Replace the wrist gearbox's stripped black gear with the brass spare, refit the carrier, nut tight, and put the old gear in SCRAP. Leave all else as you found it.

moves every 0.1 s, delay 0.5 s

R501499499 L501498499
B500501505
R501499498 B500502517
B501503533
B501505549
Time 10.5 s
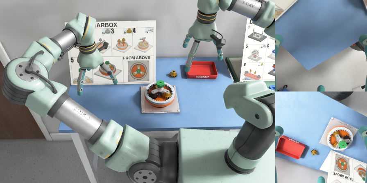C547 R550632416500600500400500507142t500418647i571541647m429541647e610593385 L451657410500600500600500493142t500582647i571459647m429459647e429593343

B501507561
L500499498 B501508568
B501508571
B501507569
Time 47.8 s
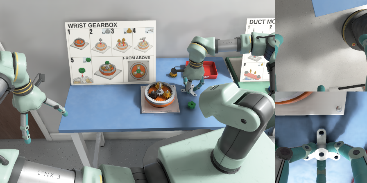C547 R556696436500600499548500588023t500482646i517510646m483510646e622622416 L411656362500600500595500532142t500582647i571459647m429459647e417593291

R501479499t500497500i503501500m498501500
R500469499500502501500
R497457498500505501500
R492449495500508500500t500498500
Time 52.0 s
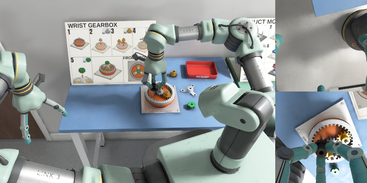C547 R511668419499600500585501552016t500484646i515508646m487507646e583605412 L411657362500600500595500532142t500582647i571459647m429459647e417593291

R556507546
R556510546
R556511546
R556513545
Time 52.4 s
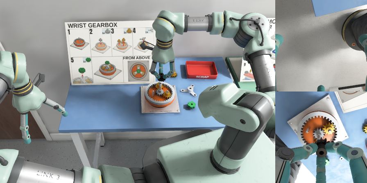C547 R523663428500600500585500552016t500484646i515508646m487507646e594603413 L411656362500600500595500532142t500582647i571459647m429459647e417593291

R556513545
R556514545
R556514545
R553516544
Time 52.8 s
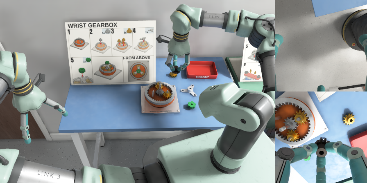C547 R540665443500600500585500552016t500484646i515508646m487507646e606606413 L411656362500600500595500532142t500582647i571459647m429459647e417593291

R549519540
R539524531
R529527522
R517524512
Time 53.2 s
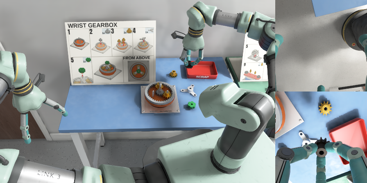C547 R558670456500600499585500552016t500484646i515508646m487507646e615610414 L411656362500600500595500532142t500582647i571459647m429459647e417593291

R509518506
R504510501
hold
R501500499
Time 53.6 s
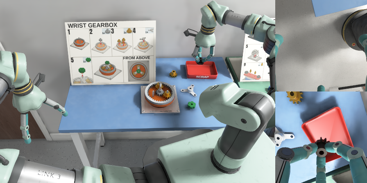C547 R572677468500600500585500552016t500484646i515508646m487507646e619616415 L411656362500600500595500532142t500582647i571459647m429459647e417593291

hold
hold
Rt501508496i488494494m509495495
hold
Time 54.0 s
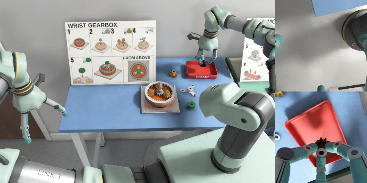C547 R575683471500600500585500552016t500484646i515508646m487507646e620619415 L411656362500600500595500532142t500582647i571459647m429459647e417593291

hold
R501501499
R501505499
R501512499
R501517499
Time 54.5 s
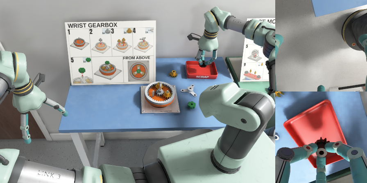C547 R575683471500600500585500552016t500484646i515508646m487507646e619619415 L411656362500600500595500532142t500582647i571459647m429459647e417593291

R501520498
R501519499
R501515499
R501511499
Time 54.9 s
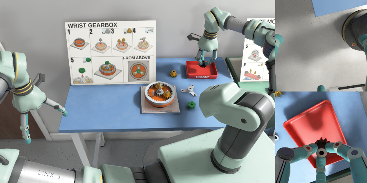C547 R575684471500600500585500552016t500484646i515508646m487507646e620620416 L411656362500600500595500532142t500582647i571459647m429459647e417593291

hold
R501503499
Rt501508496i488493494m510496495
hold
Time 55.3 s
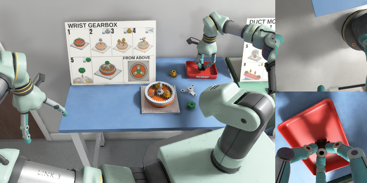C547 R575690471500600500585500552016t500484646i515508646m487507646e620623416 L411656362500600500595500532142t500582647i571459647m429459647e417593291

hold
hold
hold
R500499498
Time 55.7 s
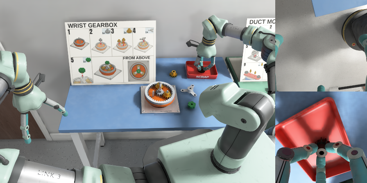C547 R575693471500600500585500552016t500484646i515508646m487507646e620624417 L411656362500600500595500532142t500582647i571459647m429459647e417593291

hold
hold
hold
R501499499t501506498i491495496m507497497
R501499499500499500500t500502499i497498499m503499499
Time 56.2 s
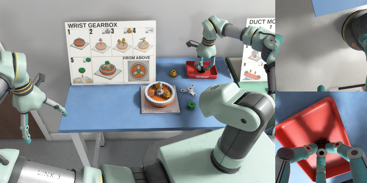C547 R575693471500600500585500552016t500484646i515508646m487507646e620624417 L411656362500600500595500532142t500582647i571459647m429459647e417593291

Rt500499500i501500500m499500500
R501498499500500500500t500498500i502501500m498501500
R501495499t500497500i503502500m497502500
R501489499500501500500t500496500i503502500m496502500
R500479499500503500500t500493500i505503500m493504500
R499469498500506501500
R490463497500512501500
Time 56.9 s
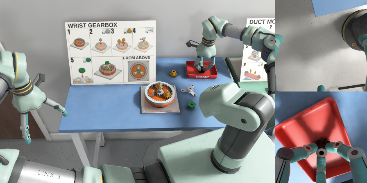C547 R575693471500600500585500553019t500483646i517509647m485508647e620624417 L411656362500600500595500532142t500582647i571459647m429459647e417593291

R480463494500519500500
R467470492500523500500
R457480490500526500500
R450489489500527500500
